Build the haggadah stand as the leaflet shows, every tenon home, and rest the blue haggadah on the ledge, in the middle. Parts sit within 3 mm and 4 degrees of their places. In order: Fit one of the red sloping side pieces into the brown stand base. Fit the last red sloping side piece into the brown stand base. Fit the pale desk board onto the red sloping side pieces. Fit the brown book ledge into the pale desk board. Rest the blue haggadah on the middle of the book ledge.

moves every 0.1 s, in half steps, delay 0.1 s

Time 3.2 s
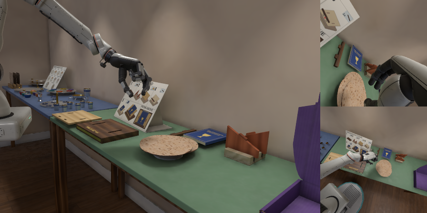C512 R476538523530585456593483531037t522538676i533596677m509596677r486557593l470555584e346433497

R531500504463454502500
R525500503470462501500
R517498502479474501500
R509498500489484499500
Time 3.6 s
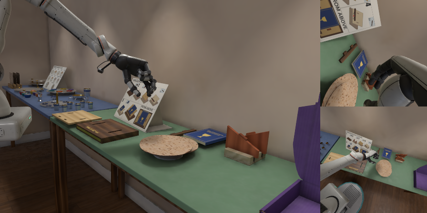C512 R483538523543572446579498561042t521535676i534598678m509598678r486557594l469556584e351434498

hold
hold
R498496499500500500500
hold
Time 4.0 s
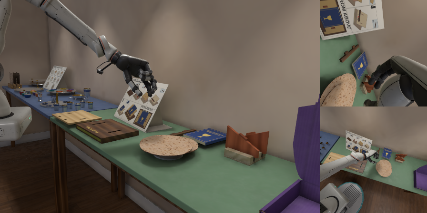C512 R484538523546571446576500565042t521535676i534598678m509598678r486557594l469556584e351434498

R498498499 B500499500
B503496500
B509489500
B516480500
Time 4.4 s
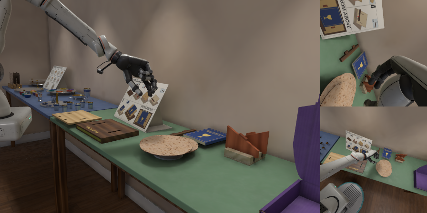C512 R485537523546570446576500565042t521535676i534598678m509598678r486557594l469556584e352434498

B521472500
B526467500
B530461500
B534456500
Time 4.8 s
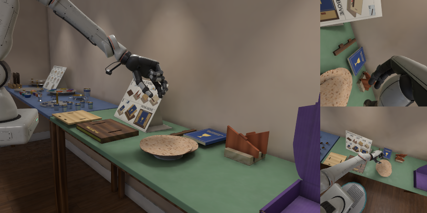C512 R499537514546570446576500565042t521535676i534598678m509598678r486557594l469556584e364434490

B537451500
B539449500
B541447501
B542446501
